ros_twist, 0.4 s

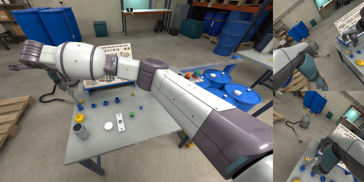R 781 280 255, 0 0 -100, 100 3 0, 66, tips 22 14 153, 33 101 154, 9 101 155. L 635 544 434, 1 0 -100, -100 -1 -1, 119, tips 21 14 152, 30 -130 154, 6 -130 154. Base. Head -14 44. Camera 218 -20 647, 70 -18 -69, -24 -97 0

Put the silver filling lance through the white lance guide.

right_twist: {linear: {x: -0.002, y: 0.000, z: -0.133}, angular: {x: 0.00, y: 0.00, z: 0.00}}
right_gripper: {position: 0.053}
right_thumb: {thumb_x: 0.000, thumb_y: 0.012, thumb_z: 0.000}
right_index: {index_x: 0.000, index_y: -0.015, index_z: 0.000}
right_middle: {middle_x: 0.000, middle_y: -0.015, middle_z: 0.000}
left_twist: {linear: {x: 0.000, y: 0.000, z: 0.000}, angular: {x: 0.00, y: 0.00, z: 0.00}}
left_gripper: {position: 0.119}
left_thumb: {thumb_x: 0.000, thumb_y: 0.000, thumb_z: 0.000}
left_index: {index_x: 0.000, index_y: 0.000, index_z: 0.000}
left_middle: {middle_x: 0.000, middle_y: 0.000, middle_z: 0.000}
cmd_vel: {linear: {x: 0.000, y: 0.000}, angular: {z: 0.000}}
head: {pan: 0.00, tilt: 0.00}
